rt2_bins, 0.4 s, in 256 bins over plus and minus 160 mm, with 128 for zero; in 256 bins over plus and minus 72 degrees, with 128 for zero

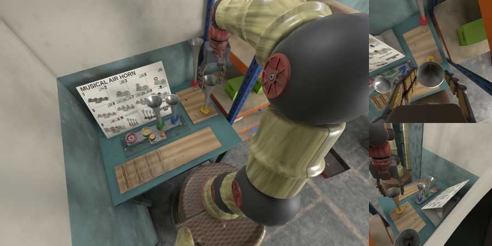R 478 -152 270, 0 0 -100, -30 -95 0, 74. Camera 38 164 779, 47 -20 -86, -39 -92 0

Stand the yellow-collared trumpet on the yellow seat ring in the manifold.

0 125 130 161 128 128 132 123
